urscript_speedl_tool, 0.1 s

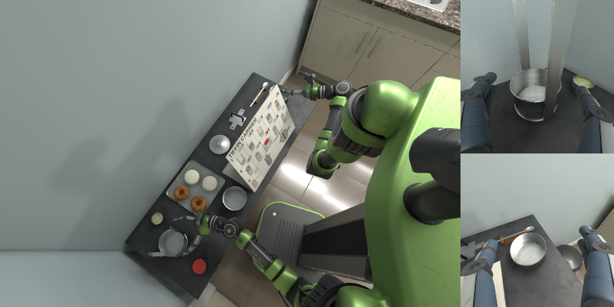R 282 986 773, -51 45 73, 82 0 57, 126, tips 0 -75 146, 12 74 147, -12 74 147. L -257 1067 61, -88 24 -41, -40 10 91, 126, tips 0 73 146, 12 -72 147, -12 -72 147. Base. Camera 1937, -4 92 38, 100 4 0

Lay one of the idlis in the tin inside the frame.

speedl(in_tool([0.000, 0.000, 0.000, 0.00, 0.00, 0.00]), a=5) # right
rq_move(0) # right
set_thumb([0.000, 0.000, 0.000]) # right
set_index([0.000, 0.000, 0.000]) # right
set_middle([0.000, 0.000, 0.000]) # right
speedl(in_tool([0.067, -0.005, -0.103, 0.00, 0.00, 0.00]), a=5) # left
rq_move(0) # left
set_thumb([0.000, 0.000, 0.000]) # left
set_index([0.000, 0.000, 0.000]) # left
set_middle([0.000, 0.000, 0.000]) # left
set_base([0.000, 0.000, 0.00])
